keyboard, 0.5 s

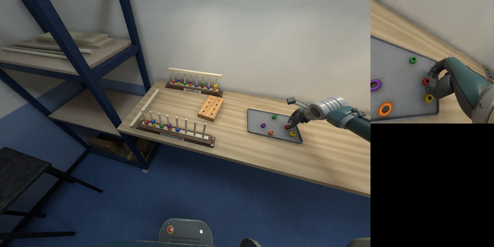R 555 494 421, 1 100 0, 59 0 81, 27, tips 15 26 124, 24 68 126, 7 68 125, -10 40 66, -22 39 60. Base. Camera 1419, 0 76 65, 100 0 0

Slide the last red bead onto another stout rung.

> f22 x6 thumb 1 3 0 index -1 -5 0 middle 0 -4 0
